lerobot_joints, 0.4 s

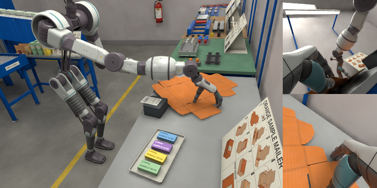R joints 84 2 -25 28 17 -56 11, 1028 -125 827, -8 0 -100, 100 1 -8, 118, tips 21 -11 153, 30 127 154, 6 128 154. L joints 12 20 -7 108 124 -24 -103, 639 126 862, 73 -52 -44, -34 27 -90, 0, tips 21 -47 152, 29 -65 153, 7 -66 154. Torso joints 492. Base. Camera 1089 -1250 1565, -34 79 -51, 93 34 -10
{"right_j1.pos": 84.0, "right_j2.pos": 1.6, "right_j3.pos": -24.9, "right_j4.pos": 27.7, "right_j5.pos": 17.0, "right_j6.pos": -56.1, "right_j7.pos": 11.0, "right_grip.pos": 99, "right_thumb_x.pos": 21.1, "right_thumb_y.pos": -10.9, "right_thumb_z.pos": 152.7, "right_index_x.pos": 29.5, "right_index_y.pos": 127.0, "right_index_z.pos": 154.2, "right_middle_x.pos": 5.5, "right_middle_y.pos": 127.5, "right_middle_z.pos": 154.2, "left_j1.pos": 11.7, "left_j2.pos": 20.5, "left_j3.pos": -7.0, "left_j4.pos": 108.4, "left_j5.pos": 124.4, "left_j6.pos": -23.8, "left_j7.pos": -103.2, "left_grip.pos": 0, "left_thumb_x.pos": 21.5, "left_thumb_y.pos": -47.3, "left_thumb_z.pos": 152.2, "left_index_x.pos": 28.5, "left_index_y.pos": -65.2, "left_index_z.pos": 153.5, "left_middle_x.pos": 6.6, "left_middle_y.pos": -65.7, "left_middle_z.pos": 154.1, "t1.pos": 491.6, "forward.pos": 0.0, "left.pos": 0.0, "turn_left.pos": 0.0}

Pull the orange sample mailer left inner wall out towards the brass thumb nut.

{"right_j1.pos": 83.5, "right_j2.pos": 1.2, "right_j3.pos": -25.2, "right_j4.pos": 30.8, "right_j5.pos": 17.0, "right_j6.pos": -63.3, "right_j7.pos": 12.1, "right_grip.pos": 99, "right_thumb_x.pos": 21.1, "right_thumb_y.pos": -11.1, "right_thumb_z.pos": 153.0, "right_index_x.pos": 29.5, "right_index_y.pos": 127.0, "right_index_z.pos": 154.2, "right_middle_x.pos": 5.4, "right_middle_y.pos": 127.3, "right_middle_z.pos": 154.3, "left_j1.pos": 16.0, "left_j2.pos": 34.2, "left_j3.pos": -7.5, "left_j4.pos": 108.9, "left_j5.pos": 126.1, "left_j6.pos": -25.9, "left_j7.pos": -92.0, "left_grip.pos": 0, "left_thumb_x.pos": 23.7, "left_thumb_y.pos": -68.6, "left_thumb_z.pos": 144.2, "left_index_x.pos": 28.7, "left_index_y.pos": -52.1, "left_index_z.pos": 147.7, "left_middle_x.pos": 6.9, "left_middle_y.pos": -55.9, "left_middle_z.pos": 149.1, "t1.pos": 491.1, "forward.pos": 0.0, "left.pos": 0.0, "turn_left.pos": 0.0}
